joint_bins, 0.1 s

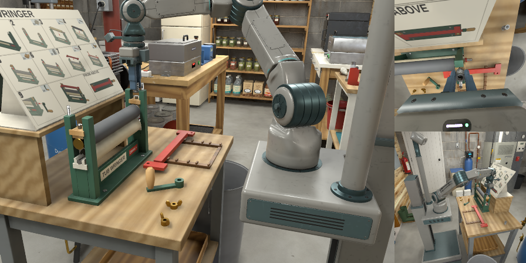R joints -124 -48 -97 93 -48 82 32, 564 -54 242, 0 1 -100, 1 -100 -1, 20. Torso joints 466. Base. Camera 92 895 461, 25 -91 -34, -96 -27 2

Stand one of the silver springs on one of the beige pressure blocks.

128 127 127 129 127 126 129 37 128 128 128 128
